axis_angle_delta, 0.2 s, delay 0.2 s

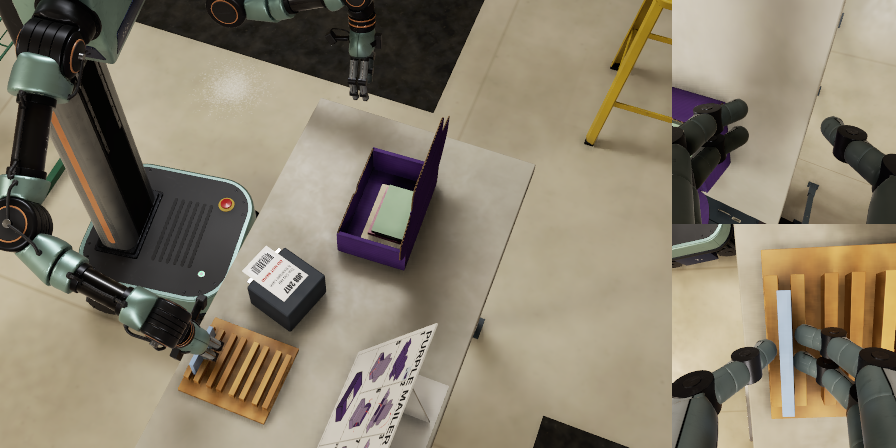R 394 -562 50, 4 24 -97, 99 -14 0, 13, tips 0 -14 145, 12 16 146, -12 14 147. L 569 108 108, 10 -32 -94, 4 95 -31, 56, tips 0 37 146, 12 -35 147, -12 -35 147. Base. Camera 886 -1204 1767, -15 49 -86, 97 24 -3

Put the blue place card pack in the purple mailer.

right position: 0.0 0.0 0.0; gripper: 0.4; thumb: 0.0 0.3 0.0; index: 0.0 -0.7 0.0; middle: 0.0 -0.3 0.0
left position: 0.0 0.0 0.0; rotation: -0.87 -0.50 0.00 0.1; gripper: 5.5; index: 0.0 0.0 0.0; middle: 0.0 0.0 0.0
base: 0.0 0.0 0.0
